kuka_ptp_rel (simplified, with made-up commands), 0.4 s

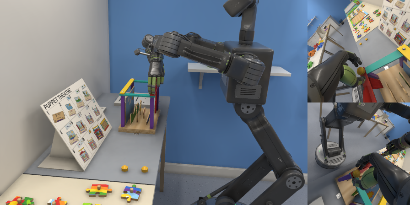R joints 100 54 -97 83 133 -93 -94, 441 -260 1029, 0 0 -100, -56 83 0, 37, tips 15 21 124, 24 73 125, 6 73 125, -10 40 66, -21 40 59. L joints 106 -3 -104 78 102 -116 169, 443 10 1030, 1 0 -100, 5 -100 0, 38, tips 15 -20 124, 24 -73 125, 6 -73 125, -10 -40 66, -21 -39 60. Torso joints 430. Base. Camera 302 1310 1413, 10 -94 -32, -99 -11 2

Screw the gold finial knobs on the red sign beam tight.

R: PTP_REL {A1 -0.03, A2 -0.24, A3 -0.06, A4 -0.30, A5 0.02, A6 -0.03, A7 -0.05}
L: PTP_REL {A1 -0.06, A2 0.05, A3 -0.08, A4 -0.17, A5 -0.09, A6 0.06, A7 -0.25}
L: GRIP(37.9)
